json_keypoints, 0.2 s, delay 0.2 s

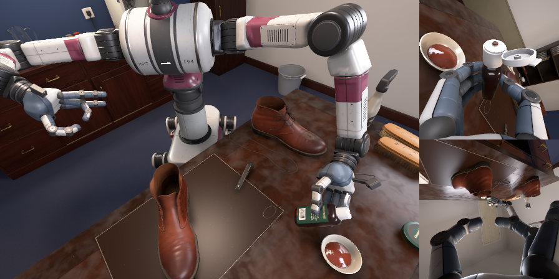R 509 -173 287, 14 82 -56, -97 22 7, 20, tips 0 -20 129, 23 103 129, 0 18 130, -23 103 129. L 643 463 92, 81 -52 -26, -14 -62 77, 23, tips 0 23 144, 23 -17 146, 0 -18 146, -23 -18 146. Camera 905 250 631, -69 -13 -71, -9 99 -9
{"right": {"points": [491.5, -270.9, 354.2, 527.8, -177.0, 285.9, 489.2, -168.3, 288.8], "thumb": [0.0, -19.9, 129.1], "index": [23.0, 102.5, 129.3], "middle": [0.0, 17.5, 130.1], "ring": [-23.0, 102.9, 128.8]}, "left": {"points": [545.2, 525.2, 124.1, 640.0, 450.1, 108.8, 646.0, 476.5, 75.8], "thumb": [0.0, 22.6, 143.9], "index": [23.0, -17.3, 146.2], "middle": [0.0, -17.8, 146.4], "ring": [-23.0, -17.5, 146.5]}}

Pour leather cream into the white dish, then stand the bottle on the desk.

{"right": {"points": [491.6, -270.9, 353.8, 528.0, -177.1, 285.5, 489.3, -168.4, 288.4], "thumb": [0.0, -19.7, 129.1], "index": [23.0, 102.4, 129.3], "middle": [0.0, 17.6, 130.0], "ring": [-23.0, 103.0, 128.7]}, "left": {"points": [477.6, 570.0, 140.7, 576.4, 514.6, 98.8, 582.3, 540.0, 88.4], "thumb": [0.0, -12.4, 125.8], "index": [23.0, 4.7, 136.3], "middle": [0.0, 2.8, 137.6], "ring": [-23.0, 1.7, 139.1]}}
